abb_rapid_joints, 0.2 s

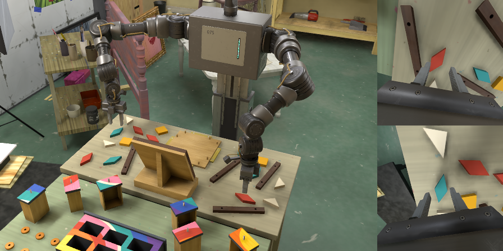R joints 87 65 -118 109 -61 -11 120, 400 -456 883, 0 0 -100, -18 98 0, 48. L joints 91 25 -125 74 -56 10 -120, 595 285 890, -1 0 -100, -99 -15 1, 47. Torso joints 824. Base. Camera 1756 539 1948, -77 -33 -55, -40 91 1
T_ROB_R: MoveAbsJ [86.7,65.4,-117.8,108.9,-61.2,-10.9,120.4], vmax, fine, tool0;
T_ROB_R: g_MoveTo 47.6;
T_ROB_L: MoveAbsJ [90.9,24.7,-125.4,73.9,-56.4,10.3,-119.6], vmax, fine, tool0;
T_ROB_L: g_MoveTo 46.9;
Set_torso [823.7];
Set_base [0.0,0.0,0.0];

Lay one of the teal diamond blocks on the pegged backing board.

T_ROB_R: MoveAbsJ [84.3,64.8,-118.0,107.3,-58.8,-11.7,119.2], vmax, fine, tool0;
T_ROB_L: MoveAbsJ [87.8,24.3,-125.1,70.2,-55.1,9.4,-119.9], vmax, fine, tool0;
